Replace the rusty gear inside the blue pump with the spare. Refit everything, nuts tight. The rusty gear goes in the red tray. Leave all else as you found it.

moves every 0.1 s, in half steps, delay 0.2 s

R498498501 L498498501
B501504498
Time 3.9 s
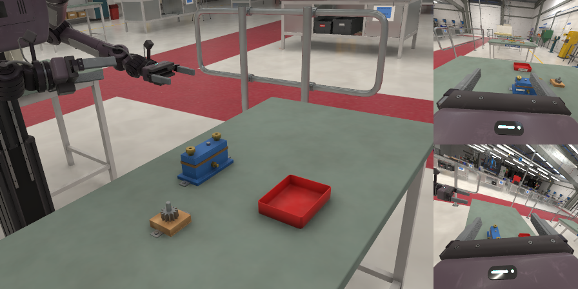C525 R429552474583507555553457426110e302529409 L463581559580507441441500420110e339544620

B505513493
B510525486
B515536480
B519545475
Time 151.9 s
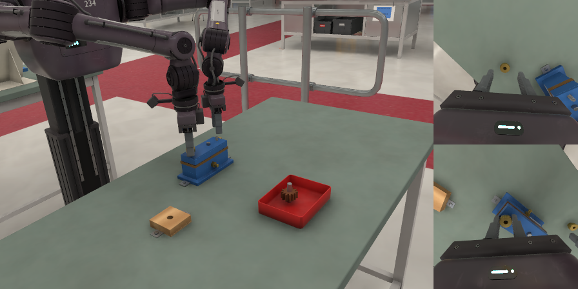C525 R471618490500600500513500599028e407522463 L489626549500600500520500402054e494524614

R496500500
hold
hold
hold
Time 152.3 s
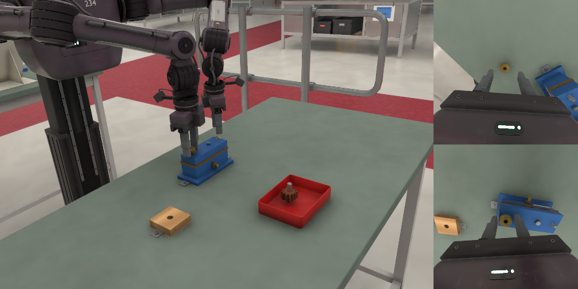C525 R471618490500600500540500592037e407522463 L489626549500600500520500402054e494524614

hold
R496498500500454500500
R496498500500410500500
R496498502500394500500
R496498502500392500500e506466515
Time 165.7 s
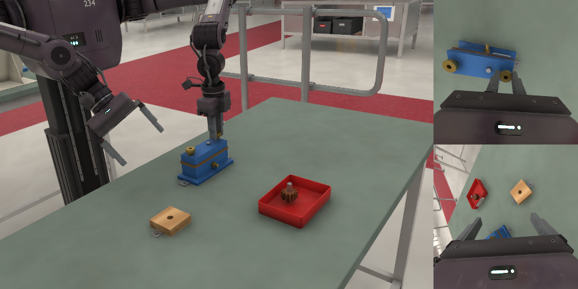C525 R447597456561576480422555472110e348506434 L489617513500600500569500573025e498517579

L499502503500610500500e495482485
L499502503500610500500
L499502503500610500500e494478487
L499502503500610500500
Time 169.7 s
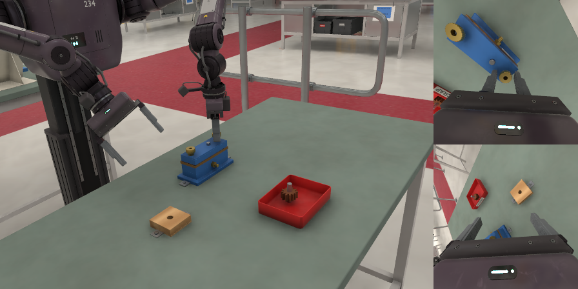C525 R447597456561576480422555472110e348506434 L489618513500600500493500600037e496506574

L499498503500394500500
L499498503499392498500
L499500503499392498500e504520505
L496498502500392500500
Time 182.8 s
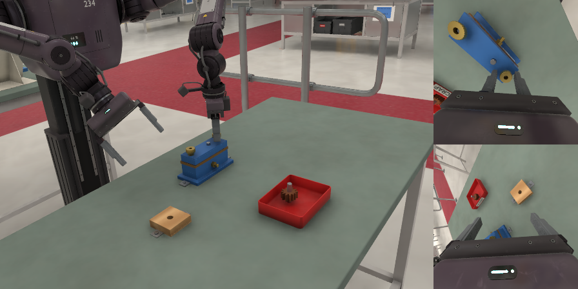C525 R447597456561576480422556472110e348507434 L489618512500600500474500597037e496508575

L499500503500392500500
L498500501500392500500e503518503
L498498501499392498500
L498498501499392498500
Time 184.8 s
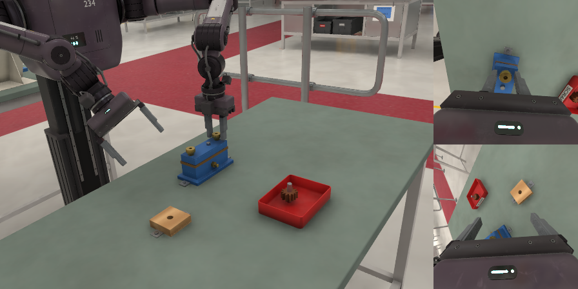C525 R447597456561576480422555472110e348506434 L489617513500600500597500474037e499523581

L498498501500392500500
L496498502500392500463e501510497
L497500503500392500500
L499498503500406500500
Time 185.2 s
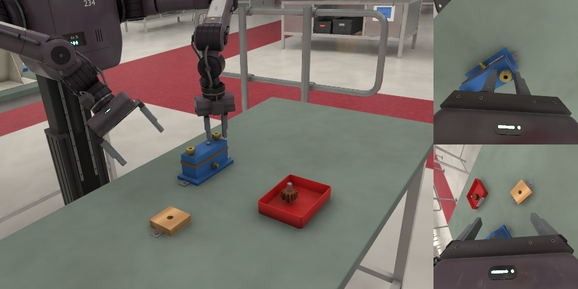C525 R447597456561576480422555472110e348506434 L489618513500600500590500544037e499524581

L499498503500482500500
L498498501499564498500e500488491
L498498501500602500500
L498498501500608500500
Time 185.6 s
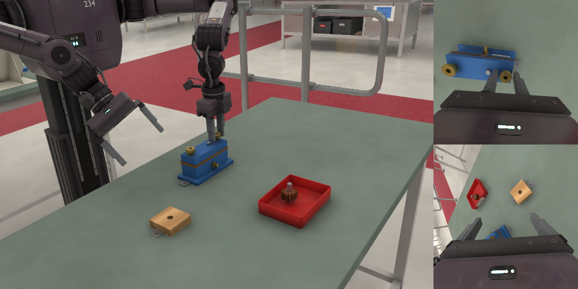C525 R447597456561576480422555472110e348506434 L489618513500600500575500566026e499525582

L498498501500608500500e500480491
L498498501500608500500
L498498501500610500500
L498498501500610500500
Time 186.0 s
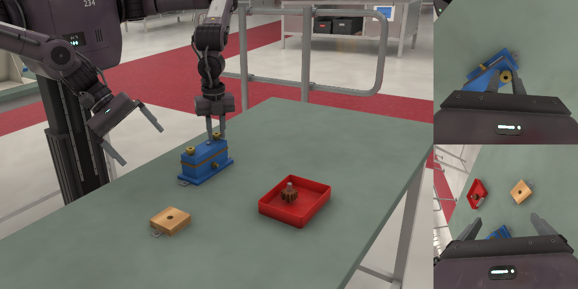C525 R447597456561576480422555472110e348506434 L489618513500600500599500490026e499521580

L498498501500608500500e498478490
L498498501500608500500
L498498501500608500500
L498498501500608500500
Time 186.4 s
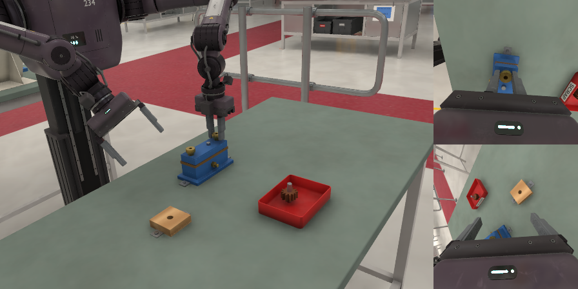C525 R447597456561576480422555472110e348506434 L489618513500600500560500420026e498517579

L498498501500608500500e496478486
L498498501500608500500
L498498501500608500500
L498498501500610500500e494476487
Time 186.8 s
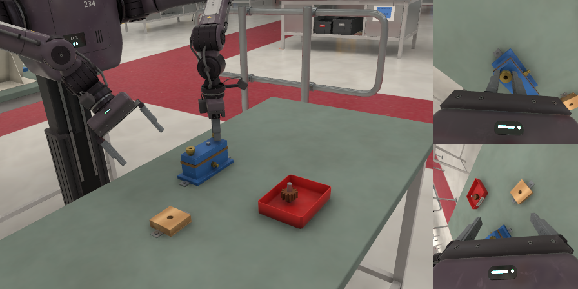C525 R447597456561576480422555472110e348506434 L489618513500600500493500400026e497513577

L498498501500608500500e496484491
L498498501500606500500e499500492
L498498501500608500500
L498498501500608500500e500502496
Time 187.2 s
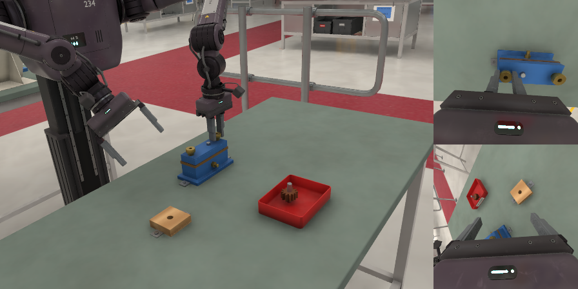C525 R447597456561576480422555472110e348506434 L489618513500600500416500445026e497510576

L498498501500608500500
L498498501500608500500e500508496
L498498501500610500500
L498498501500608500500e500504496
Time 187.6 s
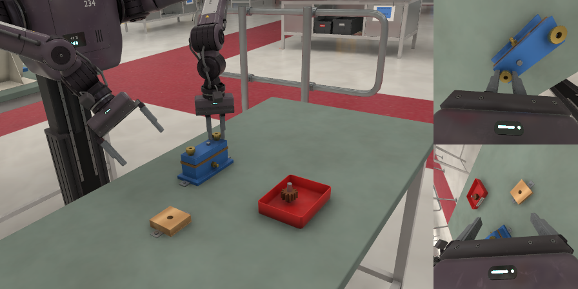C525 R447597456561576480422555472110e348506434 L489618513500600500401500514026e497510576

L498498501500608500500
L498498501500608500511
L498498501500608500500
L498498501500600500500
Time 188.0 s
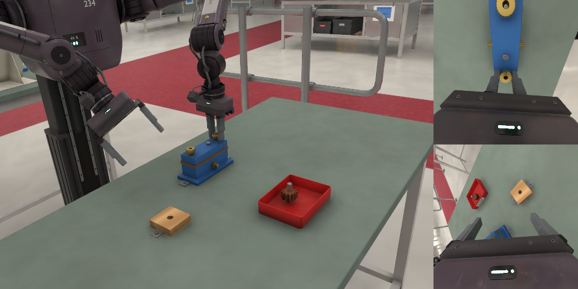C525 R447597456561576480422555472110e348506434 L489618513500600500452500588026e496508575

L498498501500562500500
L498498501500522500500
hold
hold
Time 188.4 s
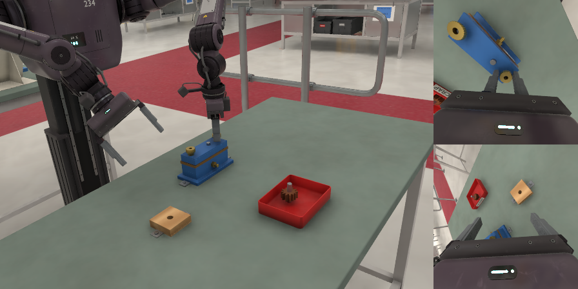C525 R447597456561576480422555472110e348506434 L489618512500600500498500600037e495506574

hold
hold
L499500503500454500500
L499500503500410500500
L499498503500394500500
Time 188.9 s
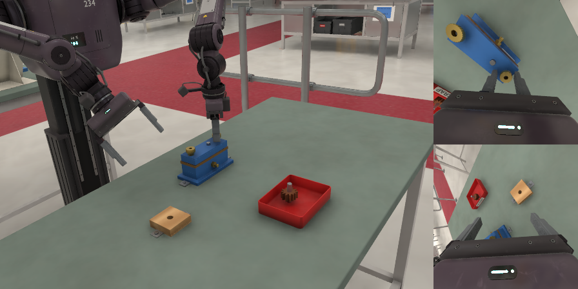C525 R447597456561576480422555472110e348506434 L489618513500600500484500599037e496507574

L499498503500392500500
L499500503500392500500
L496500502500392500500e503518501
L498498501499392498500
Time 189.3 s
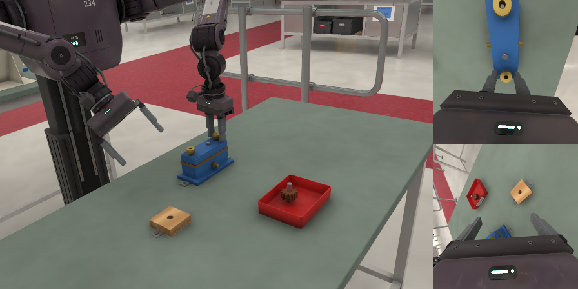C525 R447597456561576480422555472110e348506434 L489618513500600500412500548037e497512577

L498498501499392498500
L496498502500392500500
L499500503500392500500
L499500503500392500500e501514497
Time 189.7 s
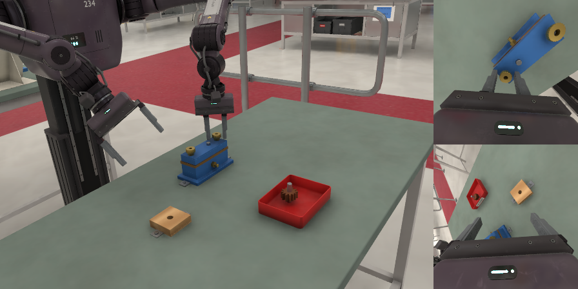C525 R447597456561576480422555472110e348506434 L489618513500600500405500468037e498516579

L498498501500392500500
L498498501500394500500
L498500501500392500500
L498498501500392500500
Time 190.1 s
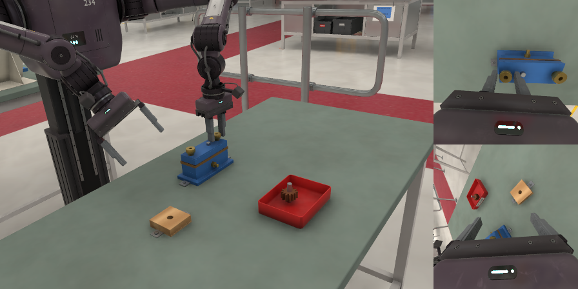C525 R447597456561576480421555472110e348506434 L489618513500600500458500409037e499520580

L498498501500392500500
L499498503500392500500e502512499
L498498501499392498500e500494496
L496498502499392498500
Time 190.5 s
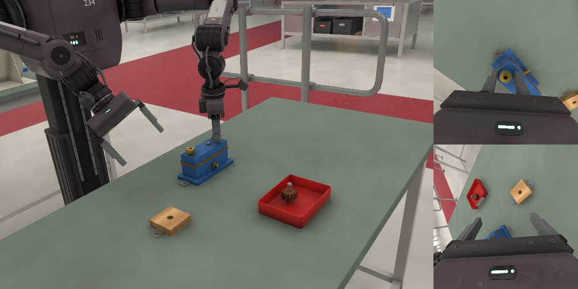C525 R447597456561576480422555472110e348506434 L489618513500600500529500404037e499524581

L497498499500392500500e500506496
L499500503501392502500e499496494
L498498501500392500500
L496498502500392500500e502506495
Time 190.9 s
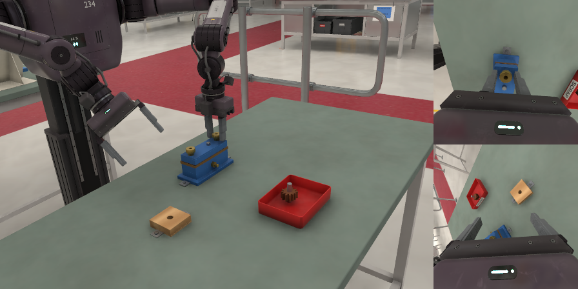C525 R447597456561576480422555472110e348506434 L489618513500600500590500456037e499523581

L497500503500392500500e500494496
L501498502500392500500
L498498501500392500463e500506496
L498500501500392500500
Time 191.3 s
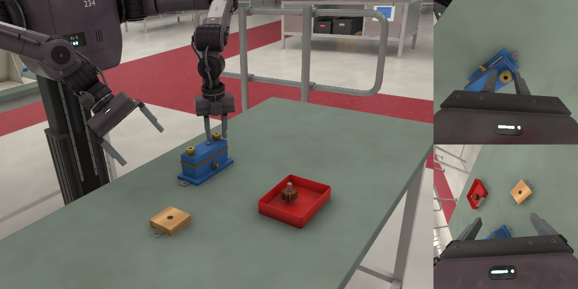C525 R447597456561576480422555472110e348506434 L489618513500600500594500535037e499524581

L498498501499408498500
L497500503500484500500
L496498502500564500500
L496498502500600500500e500482491
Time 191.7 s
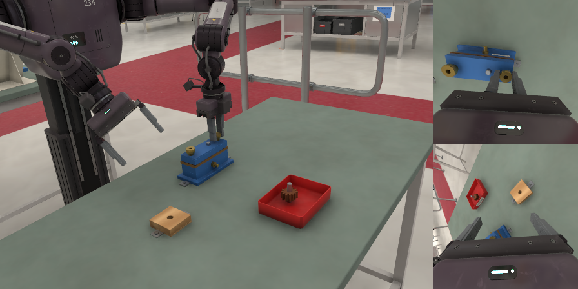C525 R447597456561576480421555472110e348506434 L489618513500600500563500577025e499526582

L496498502500608500500
L499498503500610500500
L499498503500608500500e499484492
L499498503500608500500
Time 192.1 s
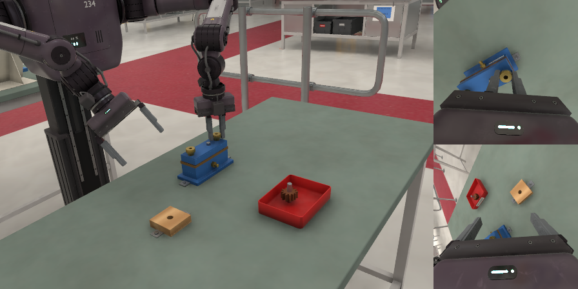C525 R447597456561576480422555472110e348506434 L489618512500600500600500499025e499522581

L499498503500608500500e498480490
L499498503500608500500
L499498503500608500500
L499498503500608500500e497482484
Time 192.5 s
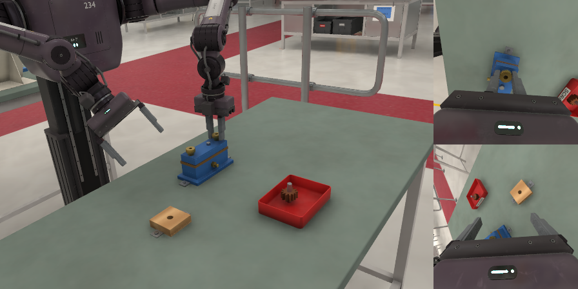C525 R447597456561576480422555472110e348507434 L489618513500600500568500426025e498518580

L499498503500608500500
L499498503500608500500
L501498502500608500500e494478487
L501498502499608498500
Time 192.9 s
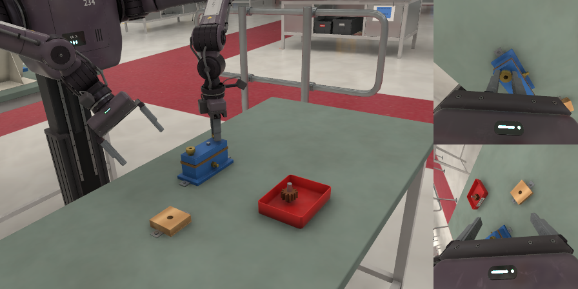C525 R447597456561576480421555472110e348506434 L489618513500600500503500400025e498514578

L500498500499608498500
L500498500500608500500
L500498500500608500500e499492492
L500498500499608498500e501506497
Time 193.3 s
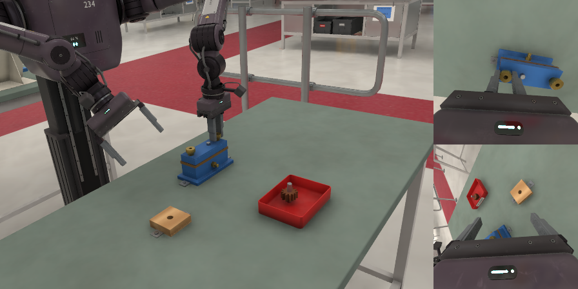C525 R447597456561576480422556472110e348506434 L489618513500600500429500429025e497510576

L498498501499612498500
L497498503500612500500e499500492
L499498503500610500500e501506497
L499500503500610500500
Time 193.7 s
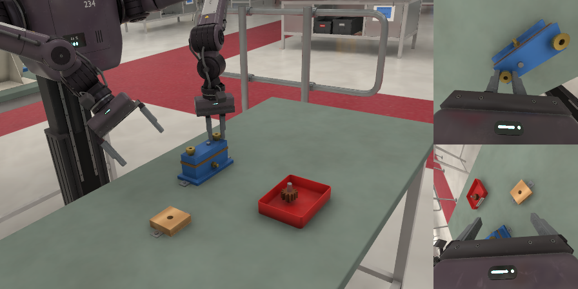C525 R447597456561576480422556472110e348506434 L489618512500600500400500503027e497510576

L499500503500610500500e499502494
L498498501500612500500
L498498501500612500500
L498498501500610500500
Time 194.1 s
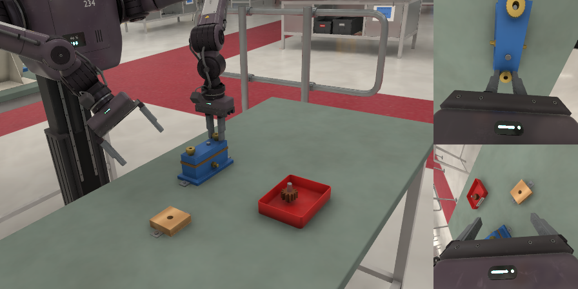C525 R447597456561576480422555472110e348506434 L489618513500600500434500575026e497509576

L498498501500604500500
L498498501500566500500
hold
hold
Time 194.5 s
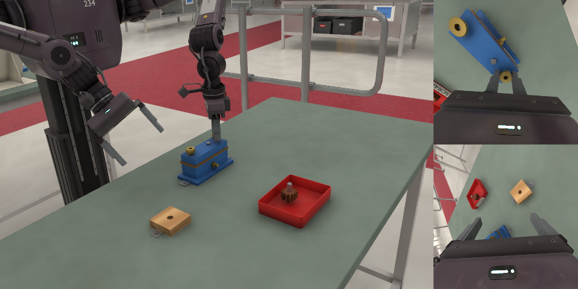C525 R447597456561576480422555472110e348506434 L489618513500600500495500600026e496506574

hold
L498498501500504500513
hold
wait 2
L499500503
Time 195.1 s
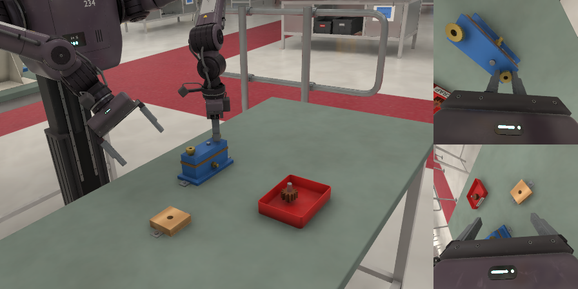C525 R447597456561576480422555472110e348506434 L489618513500600500497500600029e495505574

hold
L499488503499492498500
L499468503499476498500
L500454504500466500500
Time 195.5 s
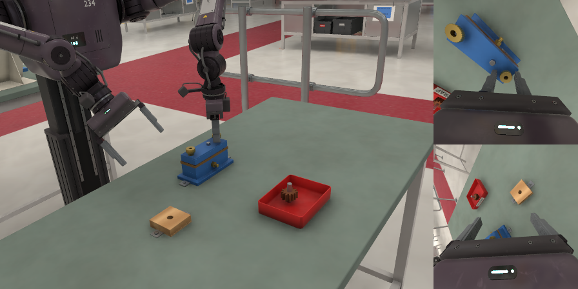C525 R447597456561576480422555472110e348506434 L489617513500600500496500600038e495505574

L501450506500460500500
L505456511496456502540
L512468517489452505540
L516478521482446508540e508526582
